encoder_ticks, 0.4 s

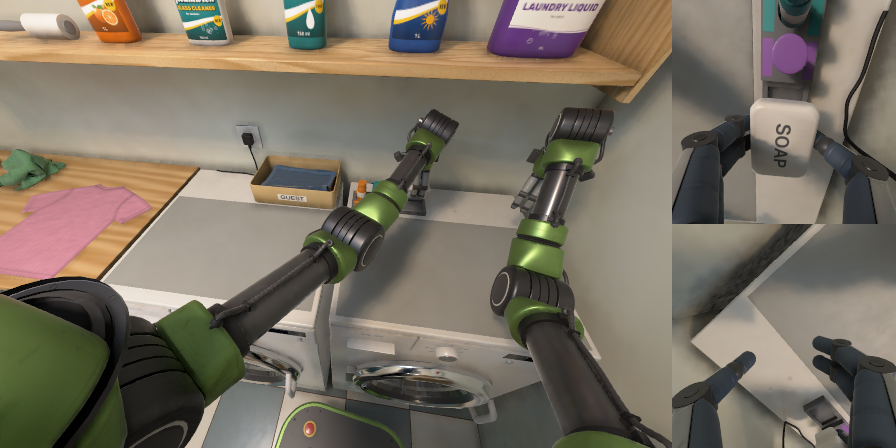R joints 8 58 77 -11 -96 -168, 748 -341 139, 0 0 -100, -90 43 0, 62, tips 0 -40 145, 12 39 146, -12 39 146. L joints -24 69 44 -18 -78 -150, 786 -59 86, -2 -4 -100, 99 12 -2, 45, tips 0 31 144, 12 -31 146, -12 -31 147. Torso joints 427. Base. Camera 113 20 583, 66 19 -73, 27 -96 0
2143,2704,2927,1922,955,137,62,0,-40,145,12,39,146,-12,39,146,1779,2828,2549,1847,1165,339,45,0,31,144,12,-31,146,-12,-31,147,427,0,0,2048

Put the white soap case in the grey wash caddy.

2143,2704,2927,1922,955,137,63,0,-40,145,12,39,146,-12,39,146,1779,2804,2551,1846,1186,346,30,0,15,141,12,-17,144,-12,-18,144,427,0,0,2048
